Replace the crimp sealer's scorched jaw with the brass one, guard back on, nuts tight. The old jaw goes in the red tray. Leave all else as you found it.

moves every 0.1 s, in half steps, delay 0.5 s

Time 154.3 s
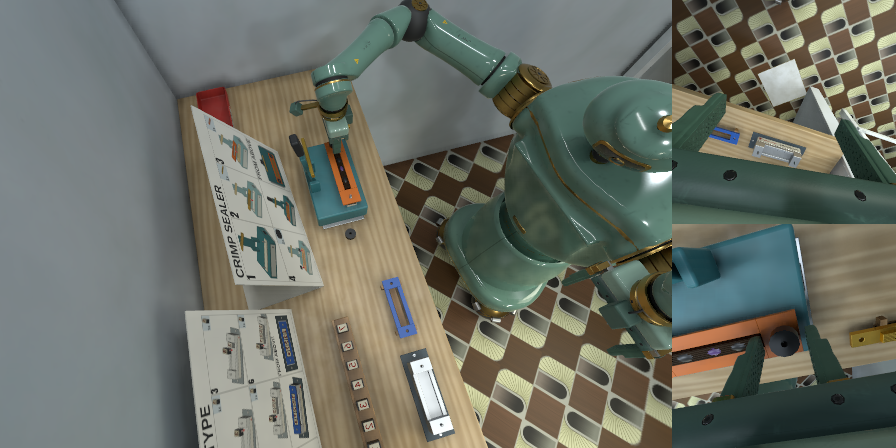C568 R495697387500600500495500600042e543651441 L603653269501600500538500408110e644633221

R501498499499610501500
R503500500499612501500e499508501
R501500501500610500500
R500498500500610500500
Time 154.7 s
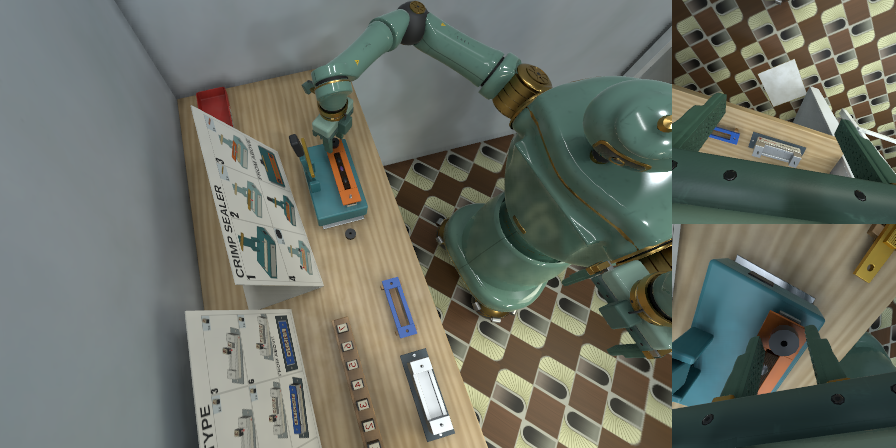C568 R495697387500600500572500569042e542653441 L603653269501600500538500408110e644633221

R501498499500612500500
R501498499500612500500
R501500501500586500500
R501500501500542500500
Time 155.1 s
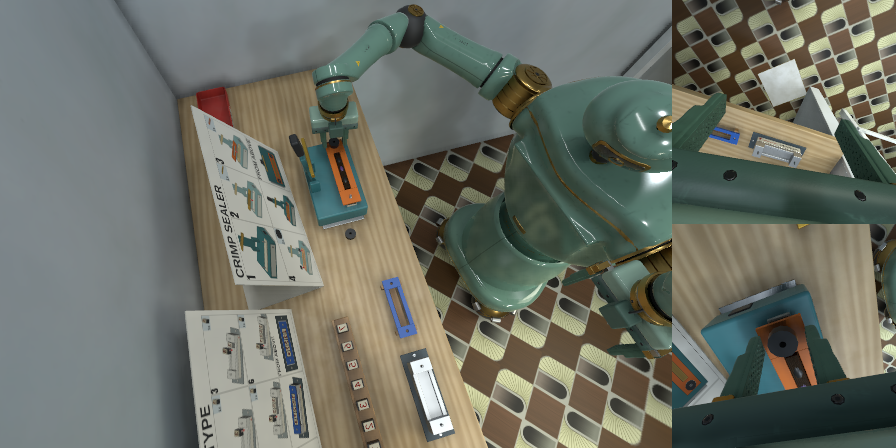C568 R495697387500600500600500492042e542656441 L603654269501600500538500408110e644633221

hold
hold
R500498500500498500460
R500498500500498500460
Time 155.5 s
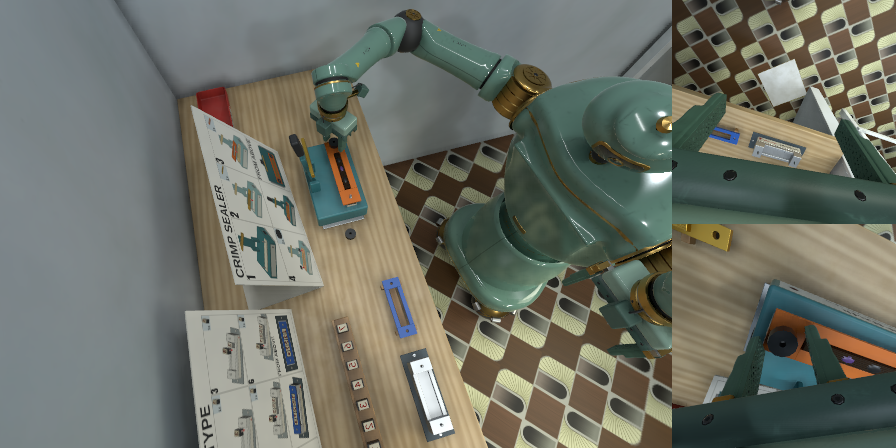C568 R495697387500600500566500425042e541658441 L603653269501600500538500408110e644633221

R501498499500500500463
hold
R503498500500492500500
R503498500500452500500
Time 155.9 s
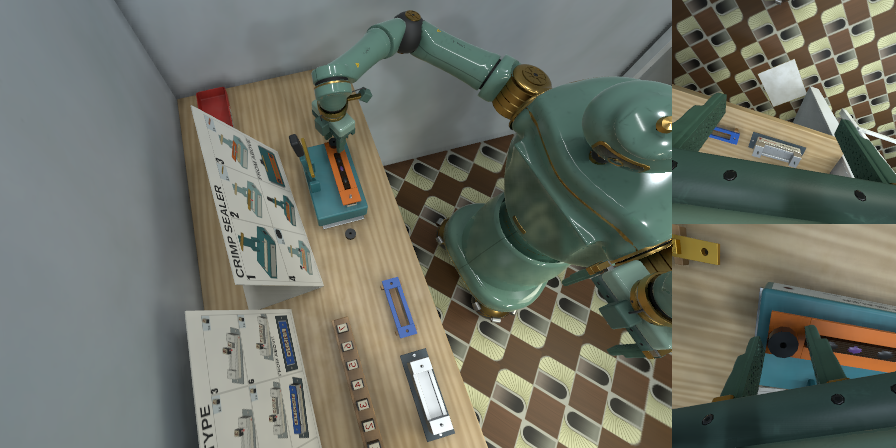C568 R495697387501600500562500422042e541659441 L603653269501600500538500408110e644633221

R503498500500410500500
R503498500500392500500
R503498500500388500500
R503498500500388500500
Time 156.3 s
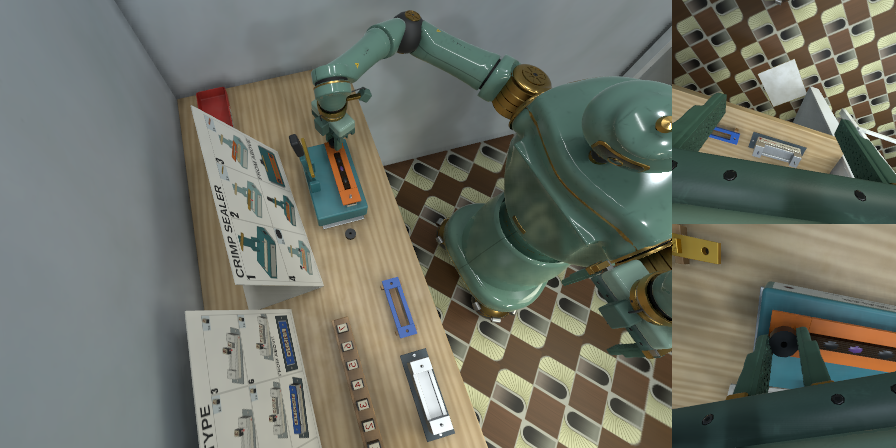C568 R495697387500600500564500423026e541658440 L603653269501600500538500408110e644633221

R503498500500388497500e503478497
R503498500500388497500
R503498500501388499500
R503498500501388499500
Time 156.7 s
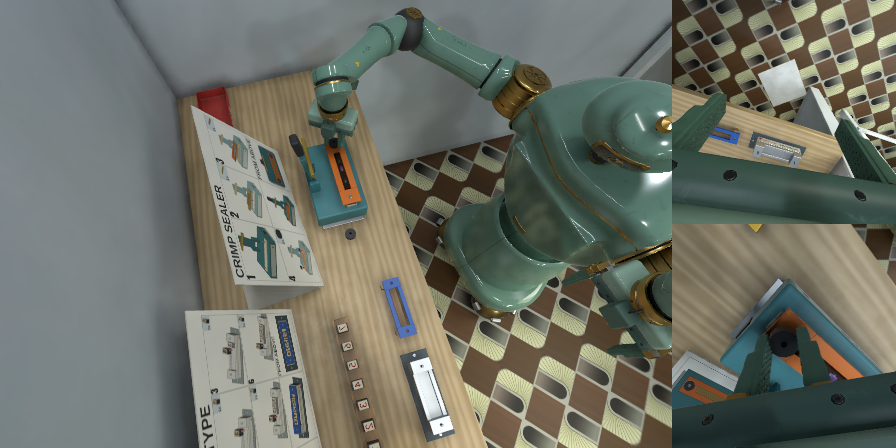C568 R495697387500600500599500487026e541656441 L603653269501600500538500408110e644633221

R503498500501390499500
R503498500501388499500
R503498500501388499500
R503498500501390499500
